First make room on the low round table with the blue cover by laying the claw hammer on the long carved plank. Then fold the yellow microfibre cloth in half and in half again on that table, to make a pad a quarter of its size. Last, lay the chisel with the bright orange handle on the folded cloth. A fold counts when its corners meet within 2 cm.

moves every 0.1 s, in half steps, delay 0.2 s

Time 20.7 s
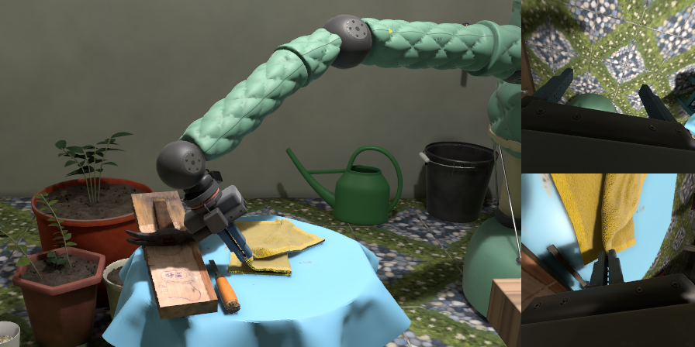C520 R498646534556583503583444505004e549553619 L742599507500600500400500492110e853565564

hold
hold
hold
hold
hold
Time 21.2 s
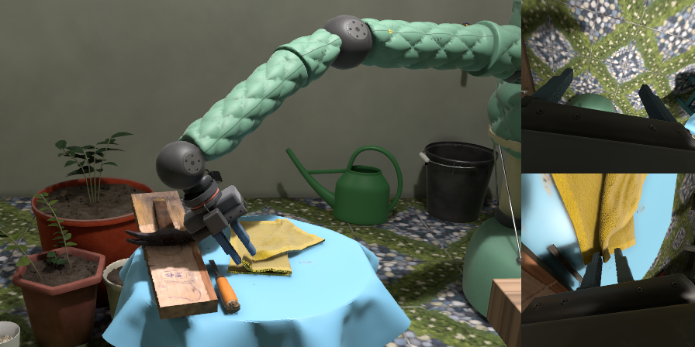C520 R498646534556583503583444505022e549553619 L742599507500600500400500492110e853565563

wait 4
R503492505
hold
R503494505
hold
hold
R497484502501502502500
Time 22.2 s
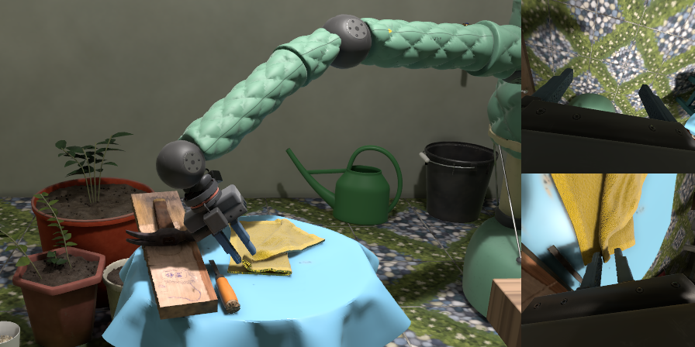C520 R498646534556583503583444505022e548553619 L742599507500600500400500492110e853565564

R490474503502504503500
R482460505501508506500e498506504
R482452508502512508500e492502518
R495458515503512510500e487492533
